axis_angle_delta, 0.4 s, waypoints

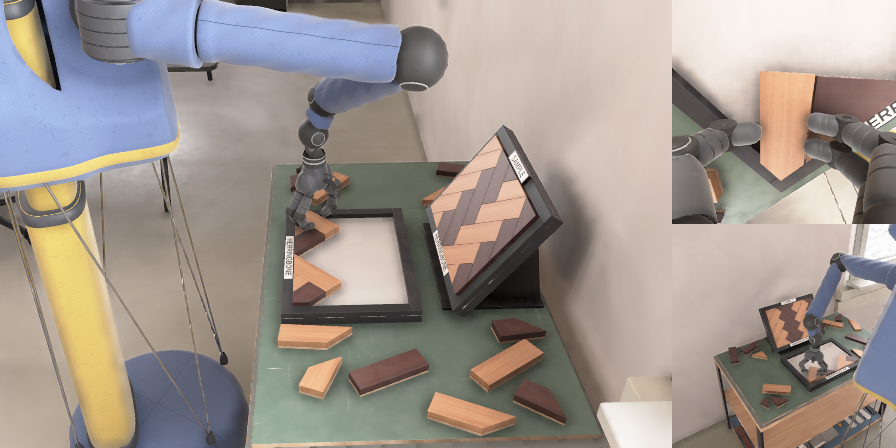R 505 -84 63, 0 0 -100, -90 -44 0, 45, tips 0 -35 159, 15 33 160, -15 33 160. Base. Camera 19 -1576 1094, 28 78 -55, 94 -34 0

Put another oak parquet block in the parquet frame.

position: 0.0 0.0 -0.3; rotation: -0.46 0.89 -0.06 0.6; gripper: 3.0; thumb: 0.0 1.1 -0.5; index: 0.0 -0.9 -0.3; middle: 0.0 -0.9 -0.3
base: 0.0 0.0 0.0
